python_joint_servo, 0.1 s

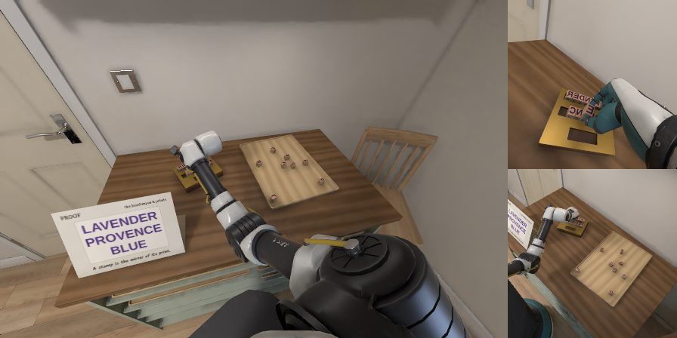R joints 40 3 76 2 -66 15, 677 -245 943, 21 14 -97, 96 -22 18, 9, tips 16 30 124, 15 63 125, 6 45 63, -10 43 56, -22 42 51. Torso joints 364. Base. Head -40 42. Camera 68 -56 1470, 55 -47 -69, -64 -77 2
arm.servo_j([0.694, 0.045, 1.328, 0.027, -1.153, 0.255])
arm.gripper.move(0.009)
arm.move_thumb(0.016, 0.030, 0.124)
arm.move_index(0.015, 0.063, 0.125)
arm.move_middle(0.006, 0.045, 0.063)
arm.move_ring(-0.010, 0.043, 0.056)
arm.move_little(-0.022, 0.042, 0.051)
torso.move(0.364)
base.move(0.000, 0.000, 0.000)
head.move(-0.698, 0.740)

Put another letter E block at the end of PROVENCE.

arm.servo_j([0.695, 0.042, 1.326, 0.023, -1.152, 0.255])
arm.gripper.move(0.000)
arm.move_thumb(0.017, 0.046, 0.119)
arm.move_index(0.018, 0.049, 0.120)
base.move(-0.012, -0.034, 0.085)
head.move(-0.695, 0.739)
